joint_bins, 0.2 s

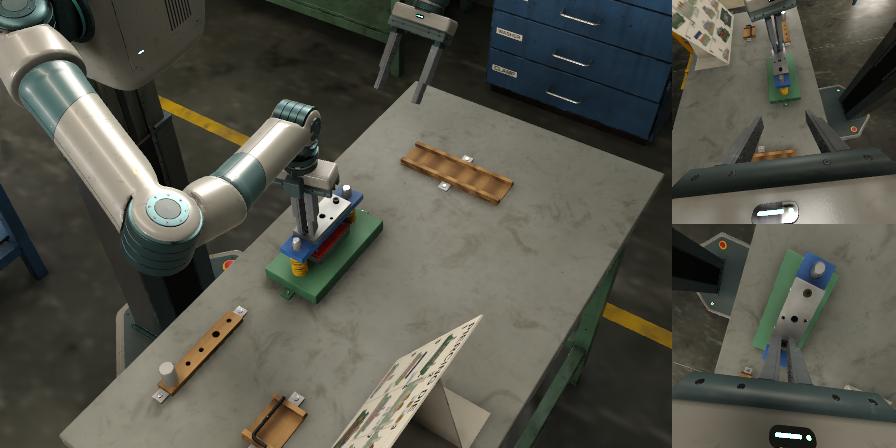R joints 74 23 -101 118 -111 82 -5, 450 -42 126, 0 0 -100, 98 22 0, 11. L joints 81 75 -100 117 -63 52 -66, 465 282 239, -2 -64 -77, -100 4 0, 79. Torso joints 897. Base. Camera 1090 -808 1214, -40 54 -74, 84 55 -6

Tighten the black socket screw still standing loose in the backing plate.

120 129 137 129 123 137 207 1 128 128 128 128 128 128 128 157 128 128 128 128
